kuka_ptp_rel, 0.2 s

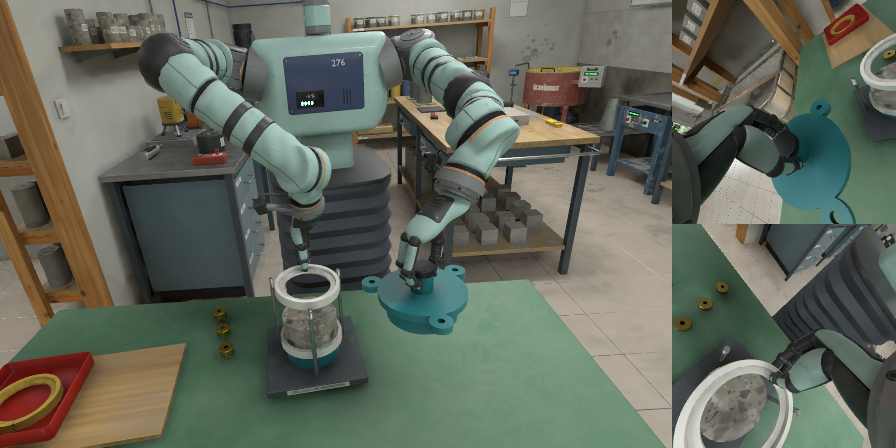R joints 94 35 -113 89 -79 71 37, 412 -106 178, 32 -1 -95, -95 1 -32, 3, tips 13 31 104, 20 46 105, 5 48 105. L joints 75 18 -47 36 103 -72 -18, 637 45 266, 0 0 -100, -51 86 0, 25, tips 12 -19 105, 20 -57 106, 5 -56 105. Torso joints 428. Base. Camera 1098 -127 574, -90 11 -42, 16 99 -7

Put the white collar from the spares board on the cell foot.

R: PTP_REL {A1 -2.13, A2 -1.55, A3 -0.49, A4 -1.95, A5 -0.62, A6 -1.36, A7 0.11}
R: GRIP(0.0)
L: PTP_REL {A1 -0.11, A2 0.17, A3 0.00, A4 0.31, A5 0.00, A6 -0.02, A7 0.12}
L: GRIP(9.8)
L: SET_thumb({thumb_x -0.1, thumb_y 2.1, thumb_z 0.1})
L: SET_middle({middle_x -0.1, middle_y -1.3, middle_z 0.3})
